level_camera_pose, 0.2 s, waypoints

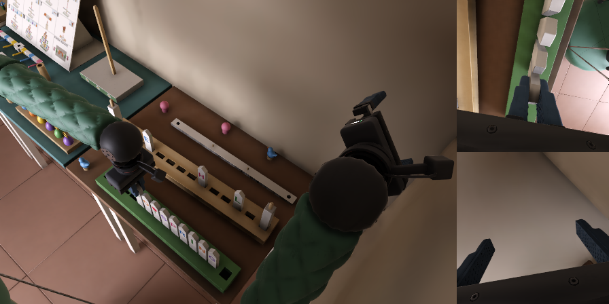R 285 420 346, 60 32 73, 46 61 -65, 110. L -198 808 441, 0 100 0, -63 0 -78, 11. Camera 919, 4 82 58, 100 -5 0
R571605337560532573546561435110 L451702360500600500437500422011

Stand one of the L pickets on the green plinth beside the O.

R571605336 L450706360500600500437500422028
